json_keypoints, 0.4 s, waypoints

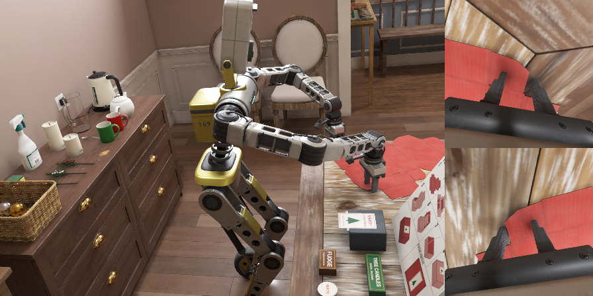R 538 -68 16, -4 9 -99, -38 92 10, 44. L 415 225 15, 4 -10 -99, -38 92 -11, 44. Base. Camera 396 -1500 996, -25 85 -47, 97 20 -15
{"right": {"points": [542.2, -79.6, 135.7, 549.9, -97.4, 13.1, 525.5, -39.1, 19.6]}, "left": {"points": [410.8, 237.5, 134.8, 403.2, 254.9, 12.0, 427.4, 196.0, 18.9]}, "base": [0.0, 0.0, 0.000]}

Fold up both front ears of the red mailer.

{"right": {"points": [541.7, -78.0, 135.7, 549.4, -94.1, 12.8, 524.6, -36.1, 20.1]}, "left": {"points": [413.4, 228.2, 134.7, 406.4, 244.8, 11.8, 431.1, 186.2, 19.2]}}
